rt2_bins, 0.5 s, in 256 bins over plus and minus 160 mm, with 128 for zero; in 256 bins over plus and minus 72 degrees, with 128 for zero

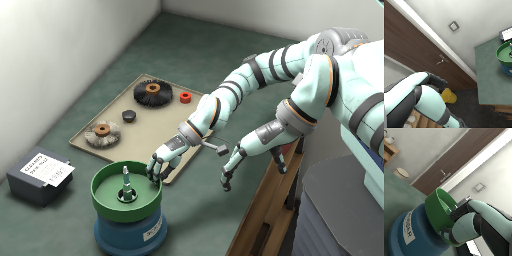R 489 -205 133, 37 8 -92, 89 27 38, 0, tips 13 34 104, 18 44 105, 3 43 105. L 407 136 445, 0 0 -100, -100 0 0, 81, tips 13 10 103, 18 -89 104, 3 -90 105. Base. Camera 721 784 1147, -23 -73 -64, -95 30 0

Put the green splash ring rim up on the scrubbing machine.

0 128 130 123 128 128 128 255 128 128 128 128 128 128 128 127 127 128 128 128 128 128 128 0 128 128 128 128 128 128 128 128 128 128 128 128
